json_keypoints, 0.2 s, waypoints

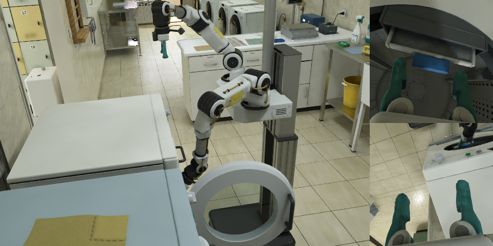R 441 18 1380, 0 0 -100, 0 100 0, 72. L 478 270 788, 69 0 -73, 0 100 0, 72. Camera 571 1564 1798, -12 -89 -45, -99 16 -5
{"right": {"points": [441.0, 18.6, 1500.3, 440.6, -27.6, 1380.4, 440.7, 64.4, 1380.2]}, "left": {"points": [395.8, 270.1, 875.0, 478.1, 316.2, 787.8, 478.1, 224.2, 787.6]}}

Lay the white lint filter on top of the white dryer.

{"right": {"points": [440.3, 18.5, 1500.5, 440.1, -27.8, 1380.6, 440.0, 64.2, 1380.4]}, "left": {"points": [401.6, 269.9, 868.0, 483.8, 316.2, 780.7, 483.9, 224.2, 780.5]}}
